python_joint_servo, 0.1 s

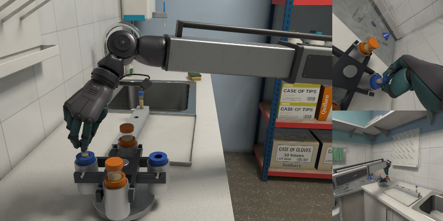R joints -11 96 297 29 -65 -74, 887 251 165, 32 -6 -95, 27 96 3, 14, tips 15 32 122, 24 61 123, 6 61 123, -8 28 65, -16 31 56. Torso joints 680. Base. Camera 691 819 465, 2 -93 -37, -100 -2 0
arm.servo_j([-0.198, 1.682, 0.297, 0.506, -1.132, -1.294])
arm.gripper.move(0.014)
arm.move_thumb(0.015, 0.032, 0.122)
arm.move_index(0.024, 0.061, 0.123)
arm.move_middle(0.006, 0.061, 0.123)
arm.move_ring(-0.008, 0.028, 0.065)
arm.move_little(-0.016, 0.031, 0.056)
torso.move(0.680)
base.move(0.000, 0.000, 0.000)

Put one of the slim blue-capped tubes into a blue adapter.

arm.servo_j([-0.198, 1.678, 0.297, 0.507, -1.128, -1.296])
arm.gripper.move(0.000)
arm.move_thumb(0.017, 0.045, 0.118)
arm.move_index(0.023, 0.056, 0.122)
arm.move_middle(0.005, 0.054, 0.120)
arm.move_ring(-0.008, 0.029, 0.064)
arm.move_little(-0.016, 0.031, 0.057)
